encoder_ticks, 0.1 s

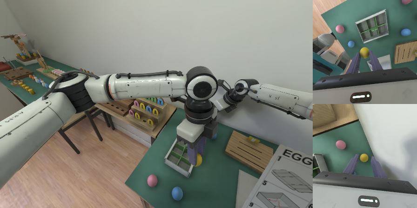R joints 88 26 -107 54 -75 53 -15, 680 -190 79, 29 23 -93, 63 -78 0, 50. L joints 86 7 -82 95 94 -88 -37, 365 -79 180, -12 -17 -98, 83 -56 0, 35. Torso joints 387. Base. Camera 153 16 566, 75 14 -65, 19 -98 0
3051,2347,825,2660,1199,2650,1875,50,3024,2132,1118,3128,3113,1043,1632,35,387,0,0,2048

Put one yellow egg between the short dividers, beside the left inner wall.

3050,2344,815,2656,1207,2642,1872,50,3007,2167,1128,3070,3097,1036,1582,34,393,0,0,2048
